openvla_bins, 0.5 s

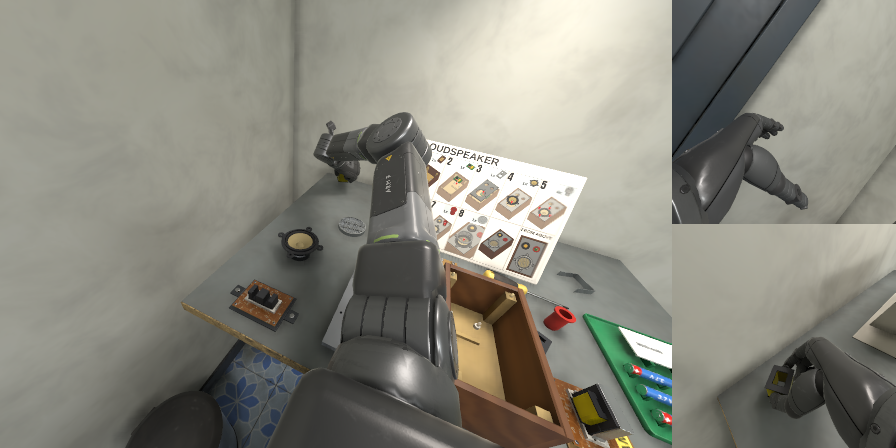R 33 -198 890, -22 21 95, 98 2 22, 21, tips 15 20 124, 15 69 125, 6 44 68, -10 40 61, -20 40 55. L -434 124 -9, 20 -53 83, 86 49 11, 96, tips 15 12 123, 21 -106 124, 4 -106 125, -13 -107 122, -28 -104 102. Base. Head -68 35. Camera 437, 13 -78 -61

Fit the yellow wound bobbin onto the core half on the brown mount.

113 153 54 142 162 191 16 129 128 128 128 128 128 128 128 125 128 129 126 128 128 126 128 128 128 128 128 128 255 128 128 128 128 128 128 128 128 128 128 128 128 128 128 128 128 128 128 128 128
